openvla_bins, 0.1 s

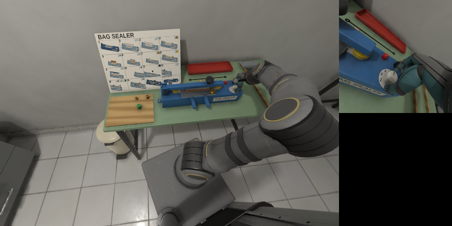R 345 -133 690, -2 55 84, 17 -82 54, 23, tips 13 15 104, 13 64 105, 5 37 60. Base. Head -25 57. Camera 1374, 0 -54 -84

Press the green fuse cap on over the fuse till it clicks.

128 128 128 128 128 128 72 128 128 128 128 128 128 128 128 128 128 128 128 128 128
